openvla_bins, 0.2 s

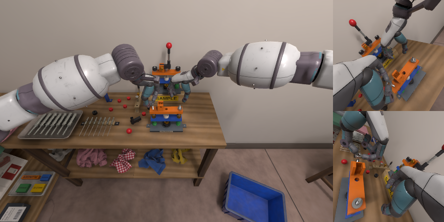R 64 -79 753, -2 68 73, -77 -48 42, 52, tips 21 22 153, 33 94 154, 9 95 155. L -71 -39 659, -5 78 62, -35 57 -75, 5, tips 24 -39 133, 27 -73 135, 9 -55 81. Base. Head 0 46. Camera 620, 0 -69 -72

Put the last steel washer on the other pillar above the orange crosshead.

128 128 128 128 128 128 111 128 128 128 128 128 128 128 128 128 129 131 131 136 133 123 0 128 128 128 128 128 128 128 128 128 128 128 128 128 128
